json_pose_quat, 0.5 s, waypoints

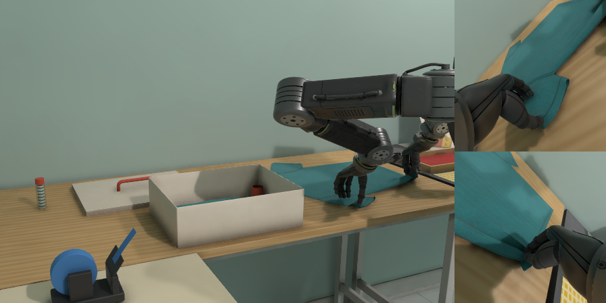R 510 -175 31, -12 0 -99, 99 -1 -12, 0, tips 14 40 102, 18 49 107, 4 45 105, -10 40 102, -24 41 92. L 421 129 22, 0 0 -100, -100 1 0, 44, tips 12 -11 105, 18 -67 106, 3 -68 105, -10 -68 102, -23 -70 92. Base. Camera -622 994 492, 88 -40 -25, -41 -91 0
{"right": {"position": [0.510, -0.175, 0.031], "rotation": [0.045, -0.709, -0.703, 0.043], "gripper": 0.000, "thumb": [0.014, 0.040, 0.102], "index": [0.018, 0.049, 0.107], "middle": [0.004, 0.045, 0.105], "ring": [-0.010, 0.040, 0.102], "little": [-0.024, 0.041, 0.092]}, "left": {"position": [0.421, 0.129, 0.022], "rotation": [0.002, 0.704, -0.710, -0.001], "gripper": 0.044, "thumb": [0.012, -0.011, 0.105], "index": [0.018, -0.067, 0.106], "middle": [0.003, -0.068, 0.105], "ring": [-0.010, -0.068, 0.102], "little": [-0.023, -0.070, 0.092]}, "base": [0.000, 0.000, 0.000]}

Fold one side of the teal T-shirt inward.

{"right": {"thumb": [0.014, 0.049, 0.098], "index": [0.017, 0.037, 0.102], "middle": [0.004, 0.041, 0.103], "ring": [-0.010, 0.041, 0.102], "little": [-0.024, 0.042, 0.092]}, "left": {"position": [0.421, 0.129, 0.017], "rotation": [0.002, 0.704, -0.710, 0.000], "index": [0.018, -0.068, 0.105]}}
